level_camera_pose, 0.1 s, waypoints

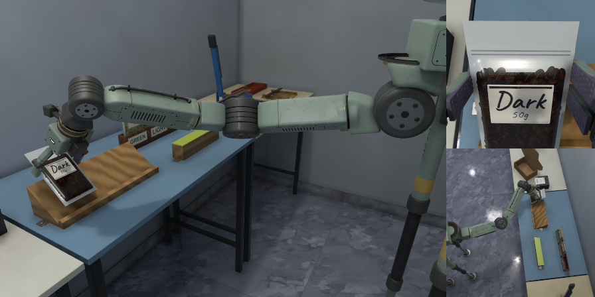R -416 356 727, -56 76 32, 51 1 86, 89. Base. Camera 484, 0 40 92, 100 0 0
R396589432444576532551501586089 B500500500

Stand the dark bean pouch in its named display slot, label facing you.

R397586432442574534551500586085
